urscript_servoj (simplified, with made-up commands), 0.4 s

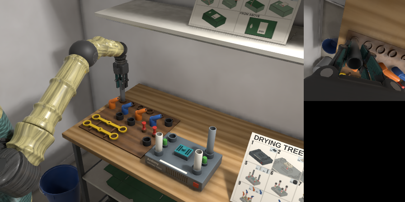R joints 117 -13 16 51 -9 -67 22, 953 78 131, -1 0 -100, 1 -100 0, 28. Torso joints 595. Camera -209 -933 988, 70 47 -54, 56 -83 0
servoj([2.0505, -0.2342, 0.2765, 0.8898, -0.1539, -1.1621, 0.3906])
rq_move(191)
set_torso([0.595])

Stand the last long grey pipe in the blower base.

servoj([2.0915, -0.2289, 0.2829, 0.8872, -0.1452, -1.2036, 0.3853])
rq_move(215)
